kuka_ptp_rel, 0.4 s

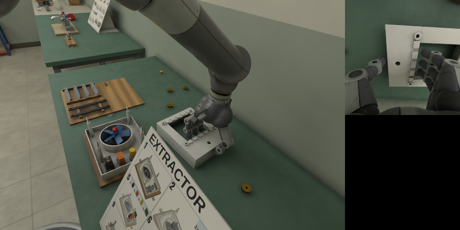R joints 16 57 8 72 -22 62 -118, 722 -120 44, -1 4 -100, -6 100 4, 90, tips 0 -58 176, 30 55 178, 0 55 178, -30 55 178. Torso joints 824. Base. Camera 344 -406 511, 48 62 -63, 81 -58 5

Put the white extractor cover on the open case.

GRIP(77.0)
SET_thumb({thumb_x 0.0, thumb_y 7.3, thumb_z 0.0})
SET_index({index_x 0.0, index_y -8.4, index_z 0.0})
SET_middle({middle_x 0.0, middle_y -7.9, middle_z 0.0})
SET_ring({ring_x 0.0, ring_y -8.4, ring_z 0.0})
